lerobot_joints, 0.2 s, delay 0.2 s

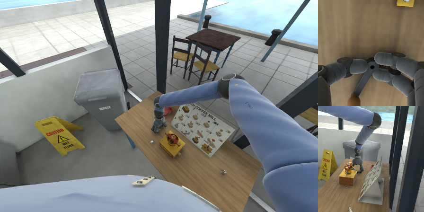R joints 77 -2 -124 83 -55 -9 26, 621 170 3, 0 1 -100, -87 49 1, 9, tips 0 -17 158, 15 15 160, -15 14 160. Torso joints 904. Camera 131 20 955, 61 18 -77, 29 -96 0
{"j1.pos": 77.1, "j2.pos": -1.9, "j3.pos": -123.5, "j4.pos": 83.4, "j5.pos": -55.5, "j6.pos": -9.3, "j7.pos": 25.6, "grip.pos": 6, "thumb_x.pos": 0.0, "thumb_y.pos": -16.8, "thumb_z.pos": 157.7, "index_x.pos": 15.2, "index_y.pos": 14.9, "index_z.pos": 159.6, "middle_x.pos": -15.2, "middle_y.pos": 14.2, "middle_z.pos": 159.7, "t1.pos": 904.0}

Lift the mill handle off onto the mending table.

{"j1.pos": 77.1, "j2.pos": -1.9, "j3.pos": -123.5, "j4.pos": 83.5, "j5.pos": -55.5, "j6.pos": -9.4, "j7.pos": 25.7, "grip.pos": 8, "thumb_x.pos": 0.0, "thumb_y.pos": -18.9, "thumb_z.pos": 157.7, "index_x.pos": 15.2, "index_y.pos": 17.2, "index_z.pos": 159.7, "middle_x.pos": -15.2, "middle_y.pos": 16.5, "middle_z.pos": 159.8, "t1.pos": 903.8}
